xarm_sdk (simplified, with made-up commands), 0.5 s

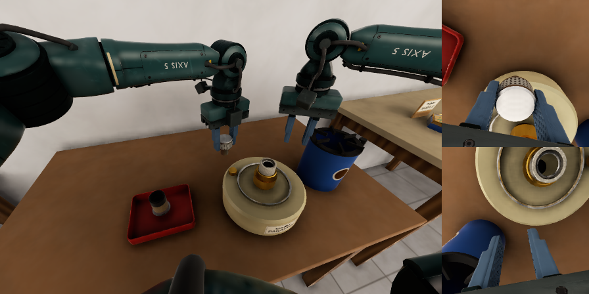R 422 -251 192, -1 -2 -100, 44 90 -2, 31. L 473 -78 158, 0 0 -100, 40 -91 0, 41. Base. Head -9 39. Camera 114 -13 439, 77 -12 -63, -15 -99 0
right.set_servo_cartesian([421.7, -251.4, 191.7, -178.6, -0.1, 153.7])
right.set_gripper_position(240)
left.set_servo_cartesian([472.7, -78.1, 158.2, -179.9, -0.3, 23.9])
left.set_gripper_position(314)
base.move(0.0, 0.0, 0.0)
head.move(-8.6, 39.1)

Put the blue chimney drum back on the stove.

right.set_servo_cartesian([464.6, -333.8, 194.2, -177.8, -0.2, 156.5])
left.set_servo_cartesian([398.1, -153.2, 208.8, -179.9, -0.1, 23.8])
left.set_gripper_position(237)
base.move(-0.1, 0.1, 0.0)
